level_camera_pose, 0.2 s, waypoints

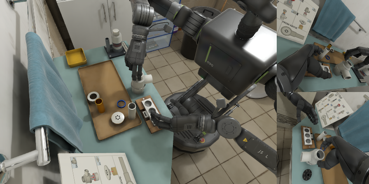R 21 495 448, 1 100 -2, -23 -2 -97, 54, tips 12 12 124, 24 80 125, 6 82 125, -10 41 60, -22 40 55. L 117 517 286, -54 34 77, 82 0 57, 85, tips 15 3 124, 21 -96 126, 4 -97 126, -13 -97 122, -28 -97 106. Base. Camera 1392, 3 82 57, 100 -4 0
R505624362501600498477498403054t500500500i500500500m500500500r500500500l500500500 L529629321446534577582500557085t500500500i500500500m500500500r500500500l500500500 B500500500

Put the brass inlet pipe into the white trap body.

R497618356501600499477499403052t502501501m500498500r500499503l500500502 Lt500501500i500499500
